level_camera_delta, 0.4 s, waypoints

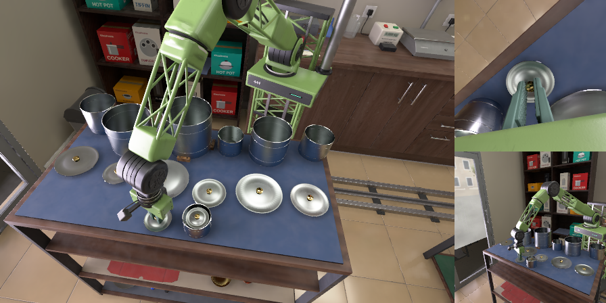R -173 698 358, 0 100 0, -87 0 50, 14. Base. Camera 1610, 4 72 69, 100 -6 0

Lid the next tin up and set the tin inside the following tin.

R500495500500500500486 B500500500
